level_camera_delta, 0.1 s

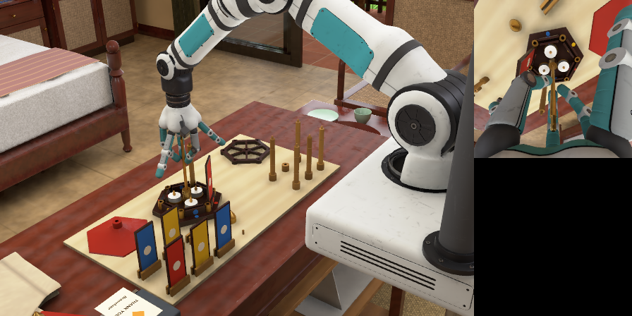R -165 710 1296, -1 100 0, -74 -1 67, 15, tips 0 -16 146, 112 -36 130, 9 12 147, -10 13 147, -107 -35 134. Base. Camera 875, -2 49 87, 100 4 0

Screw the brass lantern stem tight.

R500500500500449500499t500499500i502499498m500500500r500501499l497499497
